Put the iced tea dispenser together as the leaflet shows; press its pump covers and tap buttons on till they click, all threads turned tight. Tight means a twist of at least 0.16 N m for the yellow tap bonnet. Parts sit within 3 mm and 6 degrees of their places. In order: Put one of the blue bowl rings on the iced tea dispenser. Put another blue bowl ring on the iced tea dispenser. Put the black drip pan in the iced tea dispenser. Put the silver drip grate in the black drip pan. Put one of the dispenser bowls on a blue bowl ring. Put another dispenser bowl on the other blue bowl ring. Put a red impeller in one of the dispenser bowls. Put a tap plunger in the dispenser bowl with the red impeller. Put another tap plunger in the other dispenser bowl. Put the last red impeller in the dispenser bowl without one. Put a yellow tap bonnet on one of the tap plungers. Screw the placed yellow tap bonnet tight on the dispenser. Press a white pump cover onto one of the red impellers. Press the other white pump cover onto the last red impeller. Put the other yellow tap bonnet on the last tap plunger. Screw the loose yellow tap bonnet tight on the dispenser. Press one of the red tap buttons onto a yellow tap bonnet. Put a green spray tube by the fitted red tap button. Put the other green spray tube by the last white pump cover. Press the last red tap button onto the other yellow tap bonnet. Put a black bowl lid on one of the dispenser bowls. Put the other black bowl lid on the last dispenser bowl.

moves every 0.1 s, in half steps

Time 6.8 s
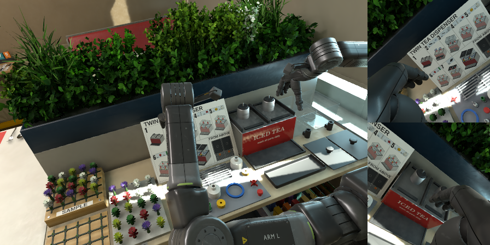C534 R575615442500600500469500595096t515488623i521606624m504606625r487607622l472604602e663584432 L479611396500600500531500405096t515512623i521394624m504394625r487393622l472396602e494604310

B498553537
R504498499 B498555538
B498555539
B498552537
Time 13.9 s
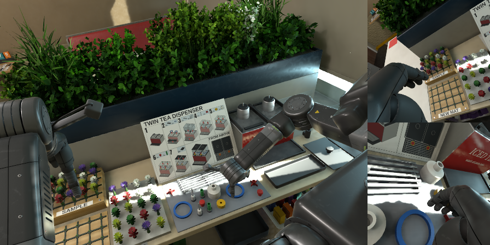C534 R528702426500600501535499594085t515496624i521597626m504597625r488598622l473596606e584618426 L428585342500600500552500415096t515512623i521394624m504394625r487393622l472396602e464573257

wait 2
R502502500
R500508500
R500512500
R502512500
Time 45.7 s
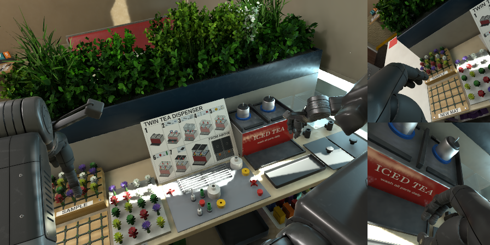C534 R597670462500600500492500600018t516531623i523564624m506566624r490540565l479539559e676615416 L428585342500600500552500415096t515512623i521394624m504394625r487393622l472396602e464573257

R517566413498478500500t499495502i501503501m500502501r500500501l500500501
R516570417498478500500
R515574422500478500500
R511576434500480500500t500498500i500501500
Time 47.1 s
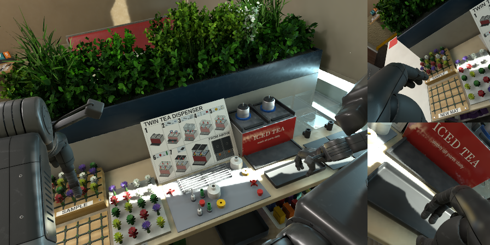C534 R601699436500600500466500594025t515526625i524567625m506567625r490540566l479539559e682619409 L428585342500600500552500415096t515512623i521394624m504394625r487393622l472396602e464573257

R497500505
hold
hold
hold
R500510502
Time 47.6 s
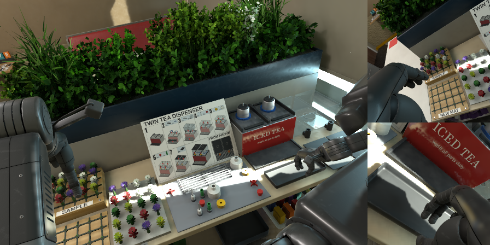C534 R601699436500600500466500594025t515526625i524567625m506567625r490540566l479539559e682619409 L428585342500600500552500415096t515512623i521394624m504394625r487393622l472396602e464573257

R500522502
R500532502e488508511
R500534500
R500530502
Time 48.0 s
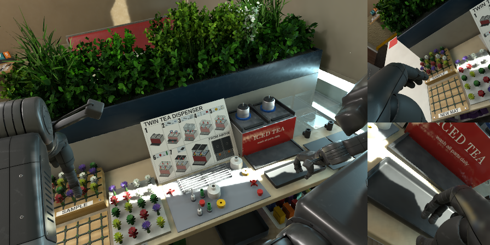C534 R601705436500600500466500594025t515526625i524567625m506567625r490540566l479539559e680621410 L428585342500600500552500415096t515512623i521394624m504394625r487393622l472396602e464573257

R500524500
R500514502
hold
hold
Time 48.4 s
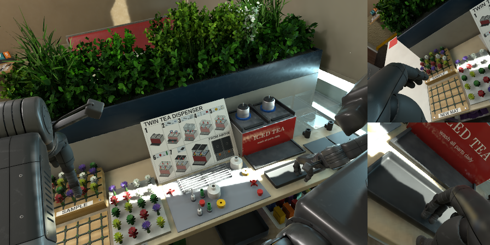C534 R601708436500600500466500594025t515526625i524567625m506567625r490540566l479539559e679622411 L428585342500600500552500415096t515512623i521394624m504394625r487393622l472396602e464573257

Rt500504500i500497500m500497500
Rt500506500i500495500m500495500
Ri500495500m500495500
Rt500505500i500495500m500495500
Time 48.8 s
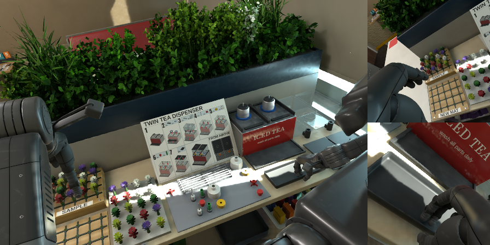C534 R601708436500600500466500594015t515532625i524562625m506562625r490540566l479539559e679622411 L428585342500600500552500415096t515512623i521394624m504394625r487393622l472396602e464573257

Rt500505500i500495500m500495500
Rt500505500i500495500m500495500
Rt500505500i500494500m500495500
Rt500505500i500494500m500495500
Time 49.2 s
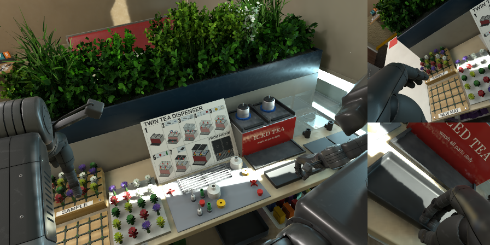C534 R601708436500600500466500594003t515537625i524556626m506556625r490540566l479539559e679622411 L428585342500600500552500415096t515512623i521394624m504394625r487393622l472396602e464573257

Rt500505500i500494500m500495500
Rt500505500i500495500m500495500
Rt501510496i498495498m500496498r500500499l500500499
Rt502521491i497490495m499492495r500500497l500500497
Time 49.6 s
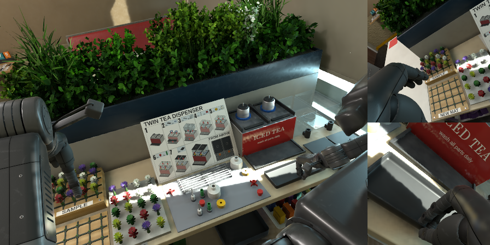C534 R601708436500600500466500594000t515539625i524553626m506553626r490540565l478539559e679622411 L428585342500600500552500415096t515512623i521394624m504394625r487393622l472396602e464573257

Rt504529485i496487493m499488492l501500497
Rt504527487r500500497
Rt504527487i496485494m499487493r500500497l501501498
Rl501501498
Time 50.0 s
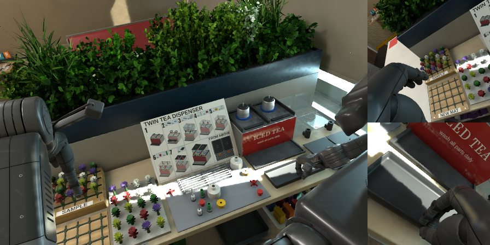C534 R601708436500600500466500594000t515541624i523553626m508553625r490540562l479540556e679622411 L428585342500600500552500415096t515512623i521394624m504394625r487393622l472396602e464573257

Rr500500497l500500498
Rr500500497l500500498
hold
Ri498485493r500501497l500501498
R500490500
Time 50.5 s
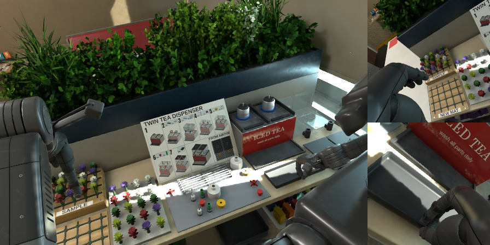C534 R601708436500600500466500594000t515541624i523553626m508553625r490540558l479540553e679622411 L428585342500600500552500415096t515512623i521394624m504394625r487393622l472396602e464573257

R500474500
R498462502t502528487i495487494r500501499l500501499
R499458504
R496458511m496486492r499501499
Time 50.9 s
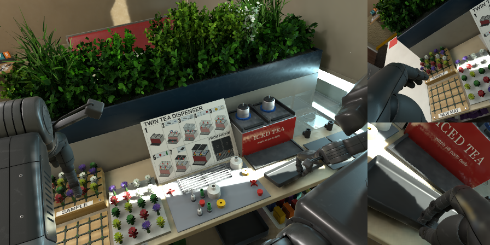C534 R601702436500600500466500594000t516541624i526552625m509554626r490541557l478541551e681620410 L428585342500600500552500415096t515512623i521394624m504394625r487393622l472396602e464573257

R490458522
R482464540
R474470560
R465484577
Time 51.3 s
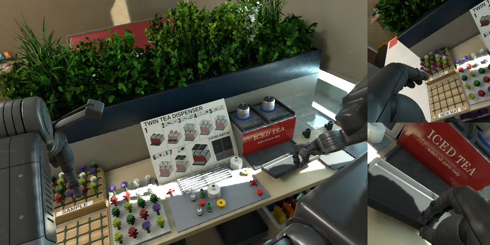C534 R598695444500600500466500594000t515541624i526552625m509554626r490542556l478542551e680619411 L428585342500600500552500415096t515512623i521394624m504394625r487393622l472396602e464573257

R460500586t504527487m496485491r500501500
R460514586500502500500
R467518578
R474518562e460512526
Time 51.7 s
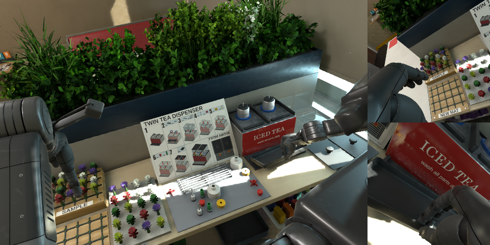C534 R591696458500600499467501594000t516541624i526552625m509554626r490542556l478542551e671623418 L428585342500600500552500415096t515512623i521394624m504394625r487393622l472396602e464573257

R483512546502500500500
R491506526
Rt504527487m495484490
hold
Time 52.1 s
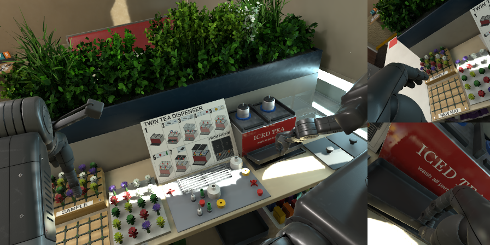C534 R588699466500600499467501594000t516541624i526552626m509554625r490542556l478542551e667624421 L428585342500600500552500415096t515512623i521394624m504394625r487393622l472396602e463573257

hold
hold
hold
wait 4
R499510504
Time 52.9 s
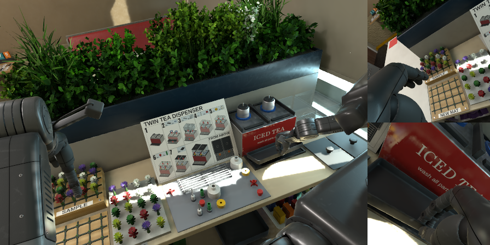C534 R588699466500600500467500594000t516541624i526552626m509554625r490542556l478542551e667624421 L428585342500600500552500415096t515512623i521394624m504394625r487393622l472396602e464573257

R498522509
R496528511
R498526509
R499522506t505527487
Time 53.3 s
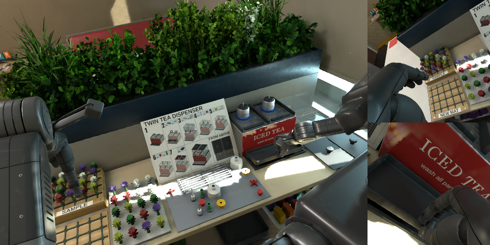C534 R587703468500600500467501594000t517541624i526553626m509553625r490542556l478542551e665626421 L428585342500600500552500415096t515512623i521394624m504394625r487393622l472396602e464573257

R498518502
R500514500
R502510498
R502506498
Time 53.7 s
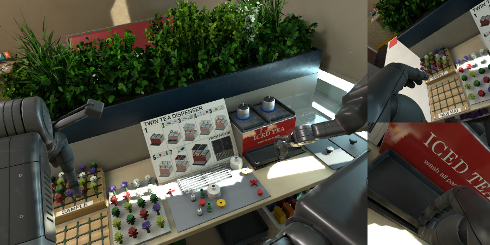C534 R587706468500600500467500594000t517540624i526552626m509553625r490542556l478542551e665627421 L428585342500600500552500415096t515512623i521394624m504394625r487393622l472396602e464573257

R502506498500500500500
hold
hold
R500500502500500500500
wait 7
Rt504527488i495488495m496486492
R500502500t502513495i497494498m498493497
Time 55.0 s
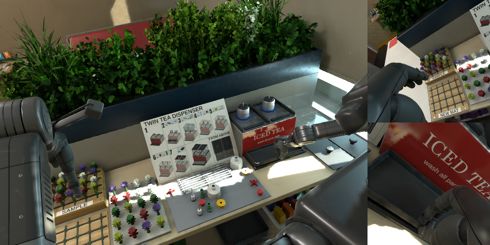C534 R587706468500600501467499594000t517540624i525552626m509552625r490542556l478542551e665628421 L428585342500600500552500415096t515512623i521394624m504394625r487393622l472396602e464573257

R502504500t500499500i501500500m499500500
R502506498i501501500m500501500
Rt500499500i501502500m500502500
Rt500499500i500502500m500502500
Rt500497500i500503500m500503500
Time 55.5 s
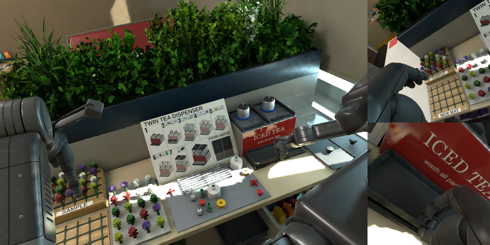C534 R587707468499600501467499594002t517538625i526554626m509555625r490542556l478542551e665628421 L428585342500600500552500415096t515512623i521394624m504394625r487393622l472396602e464573257

Rt499491500i501511500m500509500r500499504l500499503
Rt499493500i499512499m499508500
Ri498512499m498505500r500497505l501498506
Ri498508499r500499505
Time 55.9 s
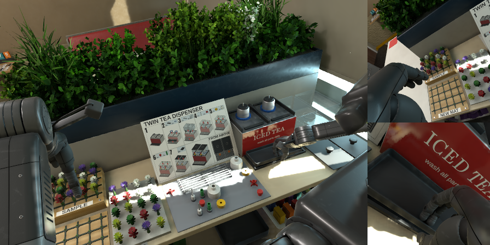C534 R587707468500600501467499594018t516531625i525565624m508563625r490541560l478540555e665628421 L428585342500600500552500415096t515512623i521394624m504394625r487393622l472396602e464573257

R500500502t499500500i497504500r500499505l500500503
Rr500501503l500500502
Ri499498501m499501501r500500502
Ri500497502
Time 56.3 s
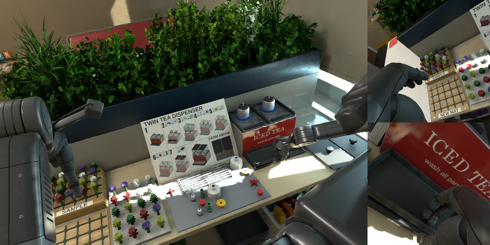C534 R587707468500600501467499594020t515530625i522568624m507563625r490540565l478539558e665628421 L428585342500600500552500415096t515512623i521394624m504394625r487393622l472396602e464573257

Ri500496501r500500501l501500501
Ri500496501
hold
Ri501497500
Ri501497499
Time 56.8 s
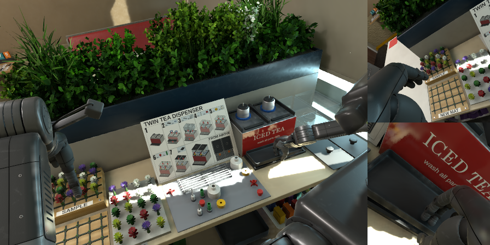C534 R587707468499600501467499594018t515530625i523564626m506564626r490540566l479539559e665628421 L428585342500600500552500415096t515512623i521394624m504394625r487393622l472396602e464573257

Rt500504500i501493499m500496500
R502500498t500506500i501493500m500494500
R500496498i500494500m500494500
R500496500t500506500i500494500m500494500
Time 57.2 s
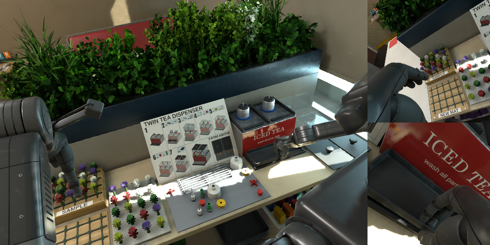C534 R587707468500600501467499594007t515535625i524557626m506559626r490540566l479539559e665628421 L428585342500600500552500415096t515512623i521394624m504394625r487393622l472396602e464573257

R500496502t500505500i500493500m500494500
Rt500505500m500494500
Ri499497499m500499499
Rt501510496i498495497m500497497r500500499l500500499
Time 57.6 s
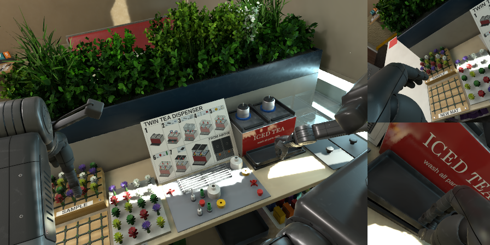C534 R587706468500600501467499594000t515538625i524553626m506554626r490540566l479539559e665627421 L428585342500600500552500415096t515512623i521394624m504394625r487393622l472396602e464573257

Rt502517492i498492496m500494495r500500497l500500497
Rt503522490i498491495m500492495
Ri498492496m500493497r500500497
R504498501t503522491i497491495m499493497r500500497l501501498
